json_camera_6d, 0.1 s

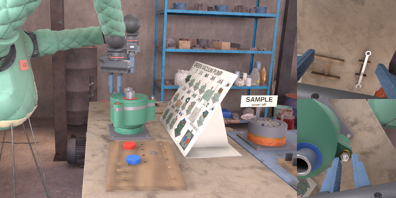R -132 -35 1229, -4 97 22, -97 -9 23, 20. L -87 -142 1451, -3 98 22, -17 -22 96, 110. Camera 389, 3 -98 -22
{"right": {"position": [-0.132, -0.035, 1.229], "rotation": [-0.246, 0.207, -0.947, -0.969, -0.089, 0.232], "gripper": 0.020}, "left": {"position": [-0.087, -0.142, 1.451], "rotation": [-0.985, 0.008, -0.175, -0.172, -0.221, 0.960], "gripper": 0.110}}

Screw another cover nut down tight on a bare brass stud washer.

{"right": {"position": [-0.131, -0.035, 1.227], "rotation": [-0.246, 0.206, -0.947, -0.969, -0.081, 0.234], "gripper": 0.027}, "left": {"position": [-0.086, -0.141, 1.450], "rotation": [-0.985, 0.008, -0.174, -0.172, -0.221, 0.960], "gripper": 0.110}}
